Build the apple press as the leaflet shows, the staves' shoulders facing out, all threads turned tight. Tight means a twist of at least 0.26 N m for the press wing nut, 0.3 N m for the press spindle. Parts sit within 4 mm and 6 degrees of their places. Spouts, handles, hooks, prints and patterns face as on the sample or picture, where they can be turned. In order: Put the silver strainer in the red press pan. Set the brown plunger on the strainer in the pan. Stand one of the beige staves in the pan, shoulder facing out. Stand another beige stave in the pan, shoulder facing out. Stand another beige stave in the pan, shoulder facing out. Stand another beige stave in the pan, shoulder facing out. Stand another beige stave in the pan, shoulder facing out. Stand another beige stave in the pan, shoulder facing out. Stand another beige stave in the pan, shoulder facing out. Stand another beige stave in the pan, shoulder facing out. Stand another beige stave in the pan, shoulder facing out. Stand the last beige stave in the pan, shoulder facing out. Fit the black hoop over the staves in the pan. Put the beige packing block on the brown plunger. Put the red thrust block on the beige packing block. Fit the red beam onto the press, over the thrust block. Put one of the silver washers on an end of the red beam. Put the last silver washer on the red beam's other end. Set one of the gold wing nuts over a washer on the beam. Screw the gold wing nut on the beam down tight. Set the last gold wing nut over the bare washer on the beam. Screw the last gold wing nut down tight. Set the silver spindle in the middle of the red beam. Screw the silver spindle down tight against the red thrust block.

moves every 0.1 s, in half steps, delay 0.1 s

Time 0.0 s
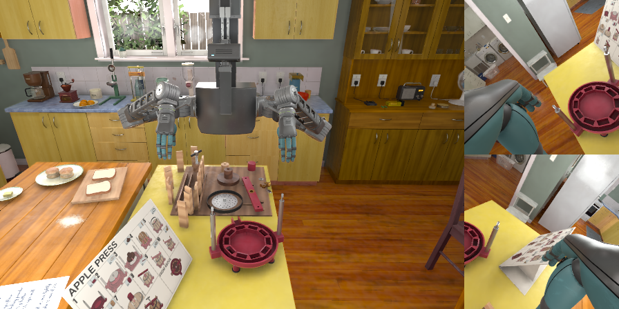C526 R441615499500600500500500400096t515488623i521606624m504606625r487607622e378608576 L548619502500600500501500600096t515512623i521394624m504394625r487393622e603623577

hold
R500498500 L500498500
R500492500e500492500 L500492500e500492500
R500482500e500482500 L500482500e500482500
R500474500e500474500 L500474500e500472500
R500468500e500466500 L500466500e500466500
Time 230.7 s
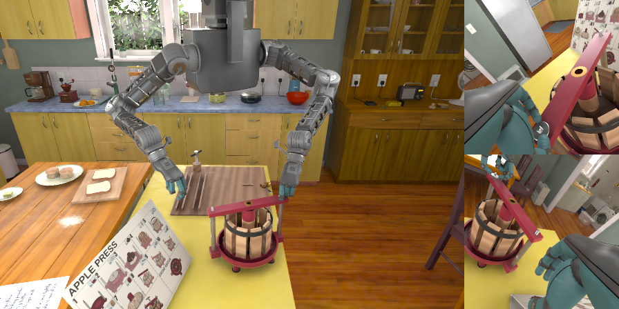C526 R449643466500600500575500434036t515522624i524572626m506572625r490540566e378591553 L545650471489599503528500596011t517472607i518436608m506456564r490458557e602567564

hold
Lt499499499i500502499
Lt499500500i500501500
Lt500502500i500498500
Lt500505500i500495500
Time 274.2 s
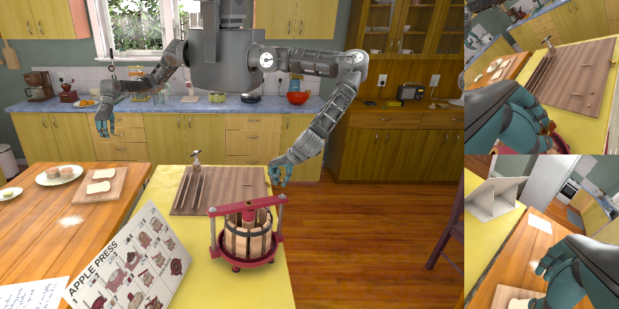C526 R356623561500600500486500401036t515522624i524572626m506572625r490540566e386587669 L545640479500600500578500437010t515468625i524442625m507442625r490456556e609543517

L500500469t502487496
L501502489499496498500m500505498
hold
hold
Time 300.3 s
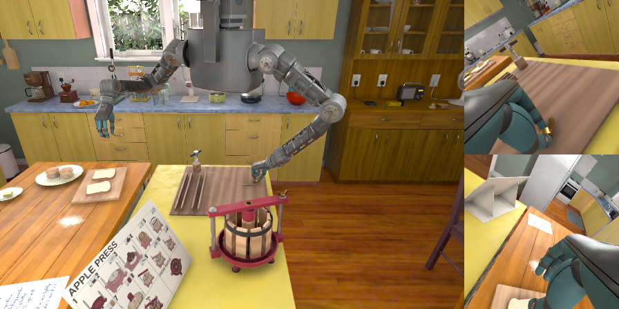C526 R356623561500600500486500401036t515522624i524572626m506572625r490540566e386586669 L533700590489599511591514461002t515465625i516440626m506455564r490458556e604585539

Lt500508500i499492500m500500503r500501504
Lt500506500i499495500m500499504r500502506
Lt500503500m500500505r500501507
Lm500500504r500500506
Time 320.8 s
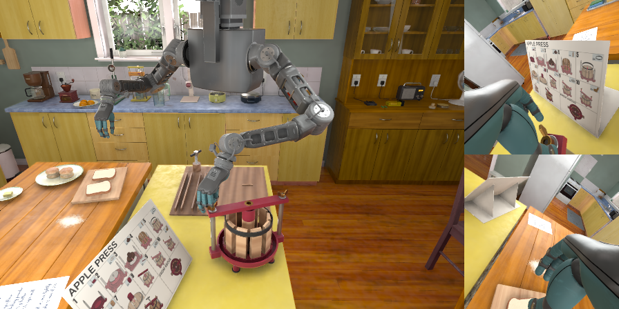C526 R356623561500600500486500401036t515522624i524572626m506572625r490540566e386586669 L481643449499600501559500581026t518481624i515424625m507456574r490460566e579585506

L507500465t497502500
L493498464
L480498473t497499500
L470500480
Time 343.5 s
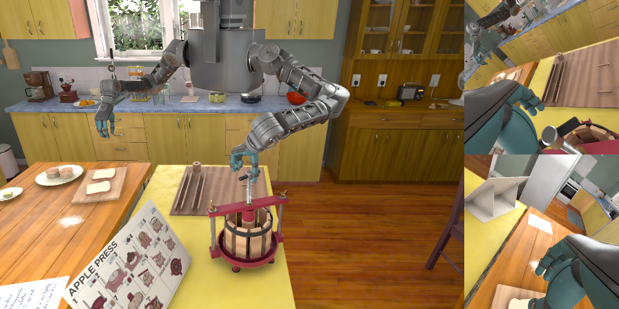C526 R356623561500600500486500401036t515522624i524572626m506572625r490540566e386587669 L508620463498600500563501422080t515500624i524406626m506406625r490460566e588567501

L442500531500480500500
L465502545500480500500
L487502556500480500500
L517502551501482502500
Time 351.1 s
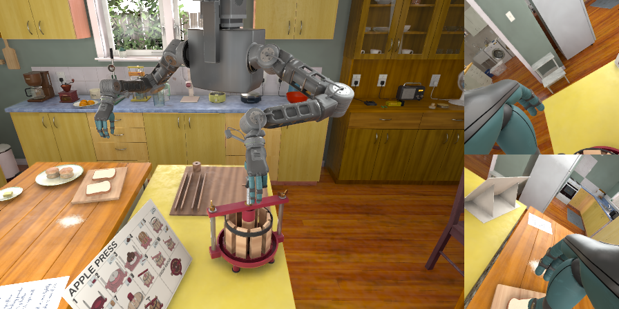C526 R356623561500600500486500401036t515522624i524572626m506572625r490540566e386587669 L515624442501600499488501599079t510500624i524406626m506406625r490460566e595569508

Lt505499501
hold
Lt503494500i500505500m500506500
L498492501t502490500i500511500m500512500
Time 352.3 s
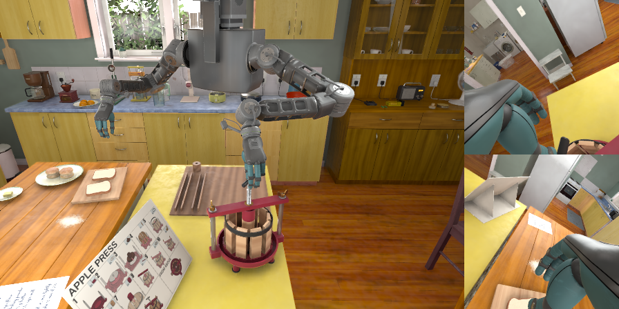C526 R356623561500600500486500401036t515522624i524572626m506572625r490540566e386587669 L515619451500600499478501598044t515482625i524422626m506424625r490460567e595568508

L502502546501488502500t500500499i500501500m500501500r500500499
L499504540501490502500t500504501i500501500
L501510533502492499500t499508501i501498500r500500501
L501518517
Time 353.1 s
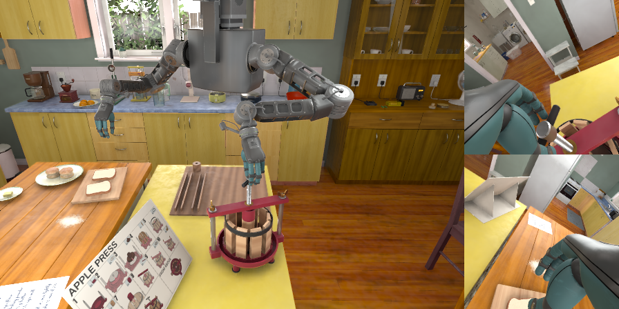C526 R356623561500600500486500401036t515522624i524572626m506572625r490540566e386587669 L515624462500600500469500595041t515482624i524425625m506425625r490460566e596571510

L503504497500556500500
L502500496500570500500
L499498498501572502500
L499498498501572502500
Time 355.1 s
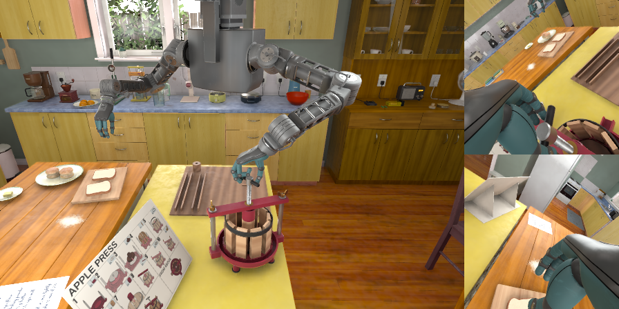C526 R356623561500600500486500401036t515522624i524572626m506572625r490540566e386586669 L514625461499600500597501476042t515482625i524426626m506425625r490460566e601559511

L502500499500478500500t499497499
L502500499500458500500t498497499i500499500
L503500500500448500500
L503500500500450500500t500501500
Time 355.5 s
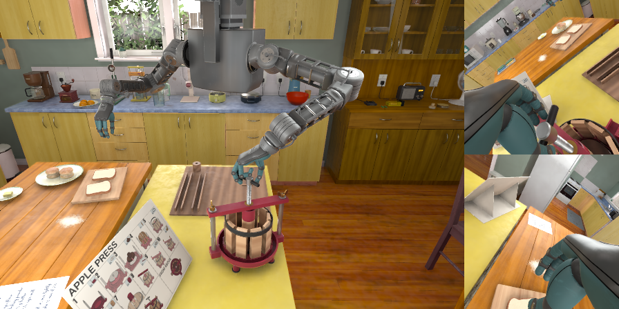C526 R356623561500600500486500401036t515522624i524572626m506572625r490540566e386586669 L514625461499600500600501496039t514479624i524425625m506425625r490460566e604555512

L500500500500468500500
hold
hold
hold
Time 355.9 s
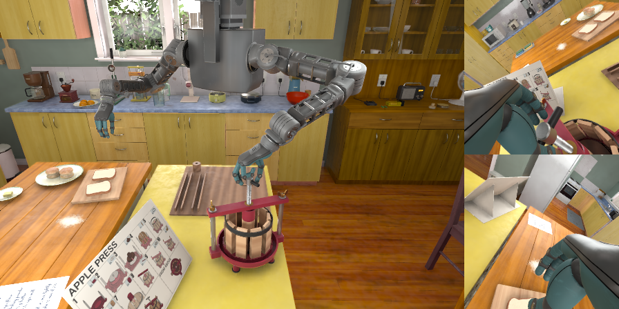C526 R356623561500600500486500401036t515522624i524572626m506572625r490540566e386587669 L514625461500600500599500516040t514480624i524425625m506425625r490460566e606550514

L500500500500530500500
L497500500500560500500
L494500500500574500500
L496500501500574500500
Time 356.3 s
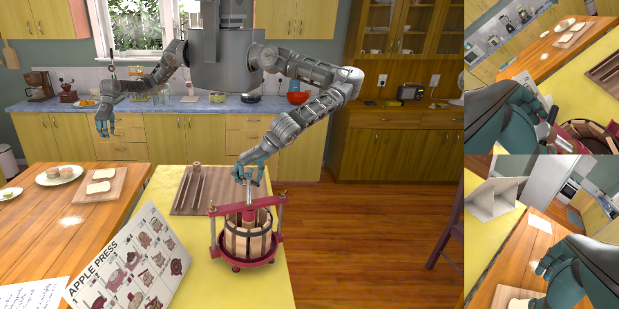C526 R356623561500600500486500401036t515522624i524572626m506572625r490540566e386587669 L514625461500600500599500487040t515481624i524425625m506425625r490460566e604555513

L497500500500574500500
L497500500500574500500t498500500
L498500501499576498500i500501500
L498500501499570498500t494499500i500502500e446524464
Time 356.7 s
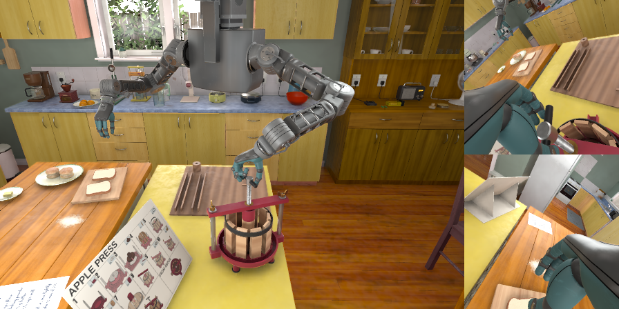C526 R356623561500600500486500401036t515522624i524572626m506572625r490540566e386587669 L513625461499600500578501438043t520482624i523424626m506425625r490460566e594567506

L498498501500544497500
L500498500500518497500t493496500m500501500
Lt494492499i501504499m500503499r500500498
L500500500500498500500t494489498i501505499m500504499r500500497
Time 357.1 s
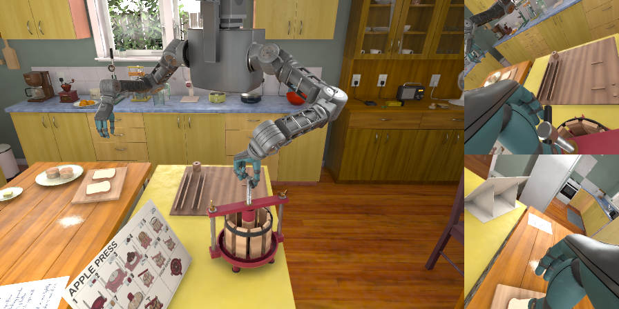C526 R356623561500600500486500401036t515522624i524572626m506572625r490540566e386586669 L513625461500600500559500420043t522482625i522423626m506426625r490460566e587570502

L500500500500480500500t494491498r500500497
L502500499500460500500t494493499m500501500r500500497
L502498499501450502500t495495499i501504500m500499500r500500497
L499498498500452503500t497497499i501501500m500500501r500500497
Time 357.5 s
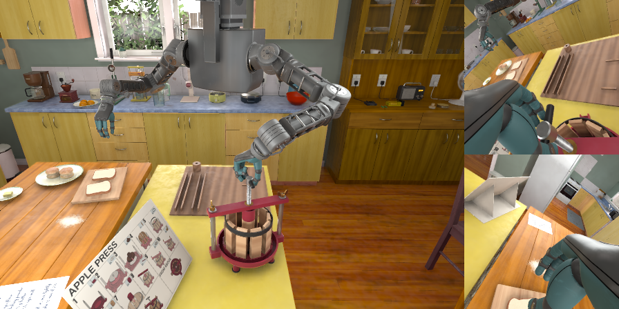C526 R356623561500600500486500401036t515522624i524572626m506572625r490540566e386586669 L514625461500600500575500434036t518479624i523426625m506429624r490460562e590568504

L499500498498470501500t498498500i501500500r500499498
Lt498504501i500498501m500497501r500500506
L500500500500498500500t498505501i500498500r500500506
Lt498505500m500497500
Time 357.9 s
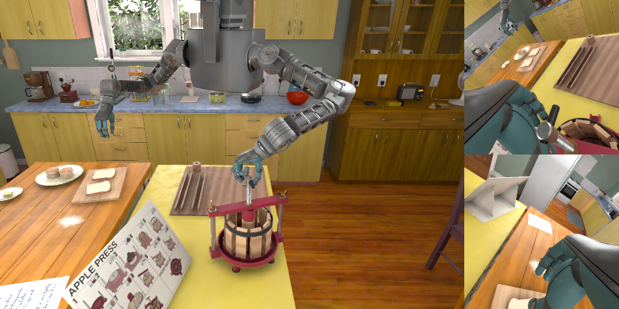C526 R356623561500600500486500401036t515522624i524572626m506572625r490540566e386586669 L513625461499600499586500449038t516480624i524426626m506427625r490460563e595565507

Lt499502500
L500498500t500499500
L500494500
L500488500t500503500i500496500m500496500
L504476502
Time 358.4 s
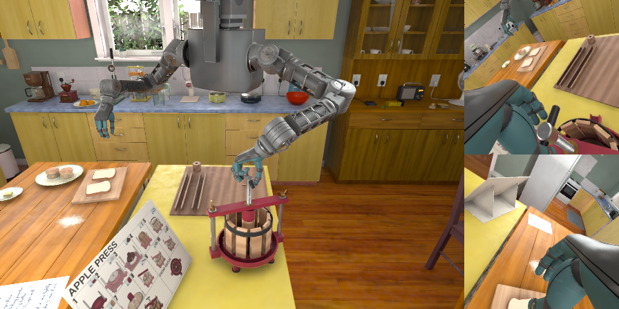C526 R356623561500600500486500401036t515522624i524572626m506572625r490540566e386586669 L513624461499600500586500449041t515482625i524425625m506425625r490460566e596565507

L511466504500498500500t500505500i500495500m500495500
L533462511500494500500t500507500i500493500m500493500
L559468521500490500500
L585486530500488500500i500497500
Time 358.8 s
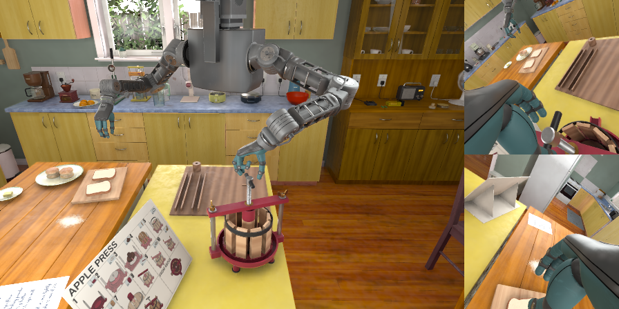C526 R356622560500600500486500401036t515522624i524572626m506572625r490540566e386586669 L516618462499600499587500450053t515487625i524419625m506419625r490460566e599560509

L598510535501486502500m500499500
L606532539501482502500
L609546539500482500500e518390543
L610552538502482499500
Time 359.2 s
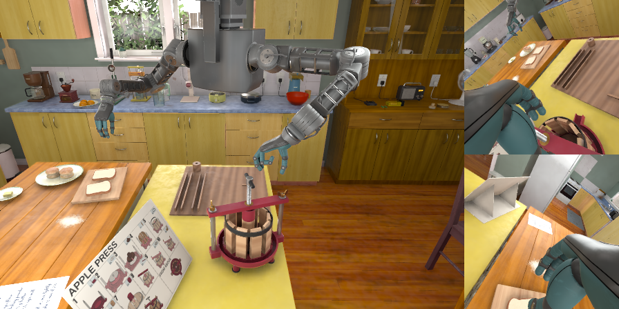C526 R356623560500600500486500401036t515522624i524572626m506572625r490540566e386586669 L536619469499600499592501460060t515491625i524416625m506416625r490460566e610535519

L609552539500482500500
L606554536500484500500
L599558534500484500500
L594562533500484500500
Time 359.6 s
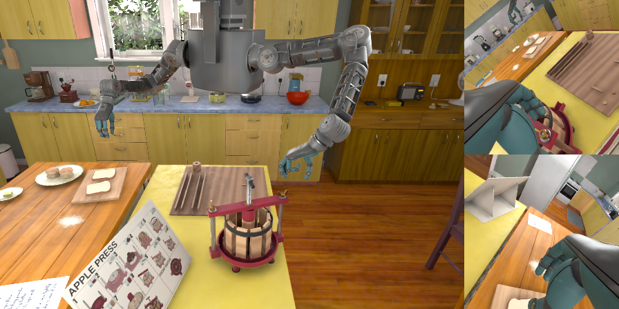C526 R356622561500600500486500401036t515522624i524572626m506572625r490540566e386587669 L560631477499600499596501472060t515491625i524416625m506416625r490460566e611522526

L590564532500486500500e512518514
L577562529502488499500e513528512
L562556524502492499500e510532505
L543542516499494498500e505522503
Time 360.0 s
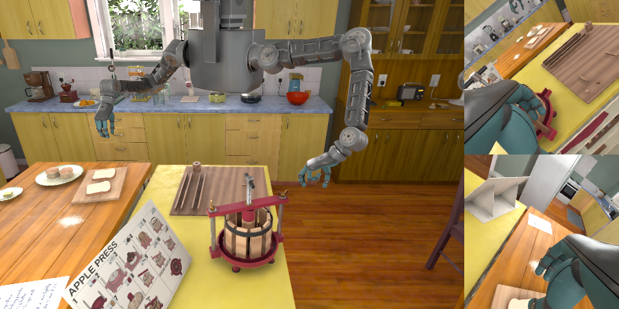C526 R356622561500600500486500401036t515522624i524572626m506572625r490540566e386587669 L579644484499600500599501483060t515491625i524416625m506416625r490460566e614525529

L523526509499496498500e503516500
L511512504
hold
hold
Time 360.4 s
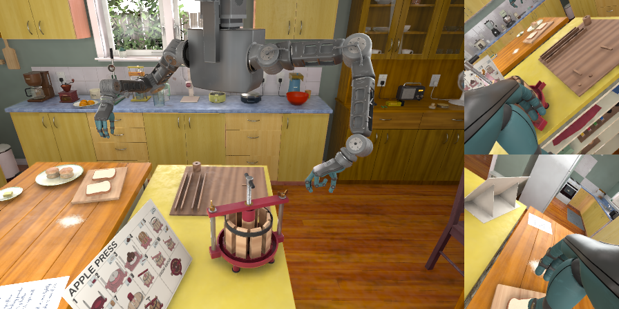C526 R356622561500600500486500401036t515522624i524572626m506572625r490540566e386586669 L585650486499600499599500486060t515491625i524416625m506416625r490460566e614529529

hold
hold
hold
hold
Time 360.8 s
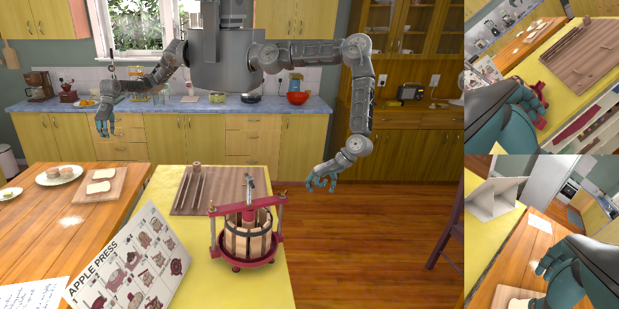C526 R356623561500600500486500401036t515522624i524572626m506572625r490540566e386586669 L585651486500600499599500486060t515491625i524416625m506416625r490460566e614529529

hold
hold
hold
hold
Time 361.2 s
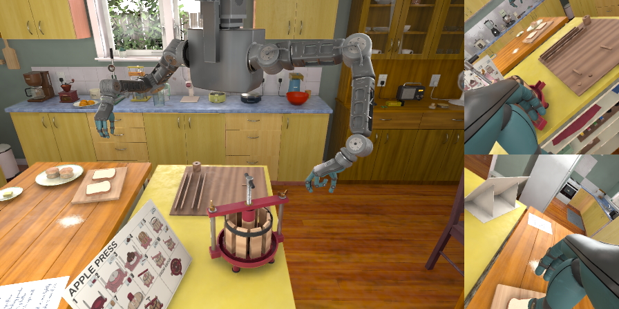C526 R356623561500600500486500401036t515522624i524572626m506572625r490540566e386586669 L585650486500600499599500486060t515491625i524416625m506416625r490460566e614529529

done
